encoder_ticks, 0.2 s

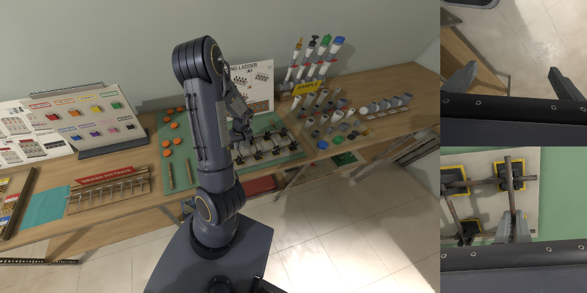R joints 28 25 -64 118 38 35 -65, 117 -533 79, 0 0 -100, 75 66 0, 7. L joints 14 -5 -4 113 -21 67 -11, 315 363 263, 0 0 -100, 0 100 0, 110. Torso joints 521. Base. Head -66 54. Camera 1 -67 745, 24 -53 -81, -91 -41 0
2363,2331,1324,3390,2479,2446,1313,7,2211,1996,2002,3334,1808,2805,1926,110,521,0,0,2048,1300,2667

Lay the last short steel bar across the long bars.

2368,2335,1328,3386,2480,2448,1310,0,2211,1996,2002,3334,1808,2805,1926,110,521,0,0,2048,1300,2667
